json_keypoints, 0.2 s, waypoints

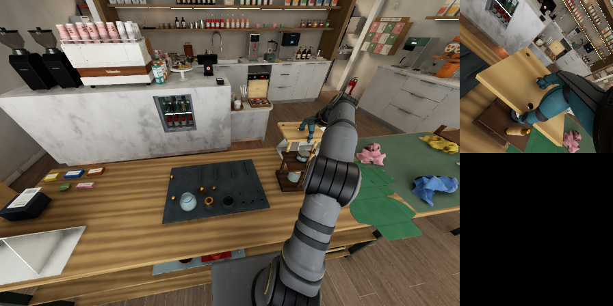R 538 -277 1174, 0 0 -100, 99 -11 0, 64, tips 13 2 105, 19 78 106, 6 79 105. Base. Head -9 41. Camera 23 145 1571, 74 -11 -66, -15 -99 0
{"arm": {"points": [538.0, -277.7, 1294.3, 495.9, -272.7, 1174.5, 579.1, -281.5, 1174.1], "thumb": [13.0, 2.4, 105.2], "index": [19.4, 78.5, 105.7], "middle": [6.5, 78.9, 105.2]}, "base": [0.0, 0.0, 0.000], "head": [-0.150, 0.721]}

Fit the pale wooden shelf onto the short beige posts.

{"arm": {"points": [525.3, -325.3, 1279.9, 491.1, -321.2, 1160.0, 559.1, -328.8, 1159.9], "thumb": [13.7, 17.0, 105.2], "index": [20.9, 72.8, 106.2], "middle": [5.5, 71.4, 105.3]}, "base": [0.0, 0.2, 0.000], "head": [-0.148, 0.721]}
